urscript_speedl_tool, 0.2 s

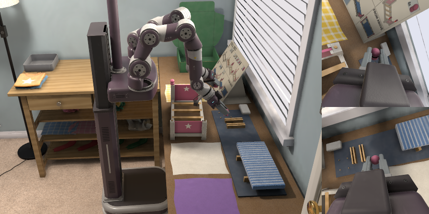R 312 954 1592, 68 73 -2, -3 0 -100, 24. L 297 937 1875, 62 67 42, 77 -39 -51, 24. Base. Camera 1876, -1 50 86, 100 2 0

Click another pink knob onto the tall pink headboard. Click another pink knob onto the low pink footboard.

speedl(in_tool([-0.041, 0.022, -0.086, -0.03, 0.01, 0.01]), a=5) # right
rq_move(217) # right
speedl(in_tool([0.056, -0.056, -0.049, 0.07, 0.48, 0.31]), a=5) # left
rq_move(218) # left
set_base([0.000, 0.000, 0.00])
